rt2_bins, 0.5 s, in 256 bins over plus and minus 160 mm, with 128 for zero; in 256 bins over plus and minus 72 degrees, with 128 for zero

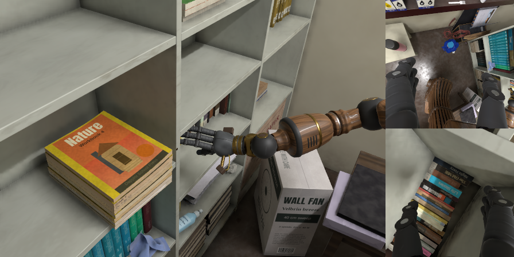R 579 -653 159, 81 -52 -29, 48 29 82, 126, tips 0 -75 145, 23 74 147, 0 74 147, -23 74 147. L 420 376 491, 39 -12 -91, 39 -87 29, 126, tips 0 76 145, 23 -74 147, 0 -74 147, -23 -74 147. Camera 764 150 861, -18 -77 -61, -98 20 3

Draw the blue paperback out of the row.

0 123 125 129 128 128 128 0 128 128 128 128 128 128 128 128 128 128 128 128 126 127 128 128 128 128 0 128 128 128 128 128 128 128 128 128 128 128 128
